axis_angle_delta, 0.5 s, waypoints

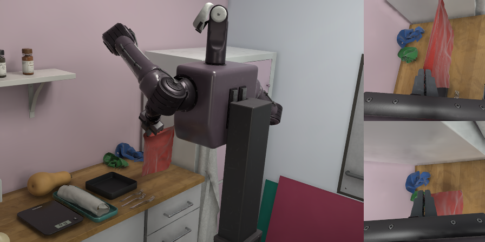R 466 -312 1136, 70 -22 -68, -71 -9 -70, 2. L 454 -97 1151, 55 -40 -74, -83 -13 -54, 2. Base. Camera -739 1156 1708, 60 -75 -27, -77 -64 6

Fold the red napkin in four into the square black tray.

right position: 0.0 -0.2 0.0; rotation: -0.83 -0.06 -0.56 0.2; gripper: 0.3
left position: 0.0 0.1 -0.3; rotation: 0.25 -0.95 0.18 0.6; gripper: 0.3
base: 0.0 0.0 0.0
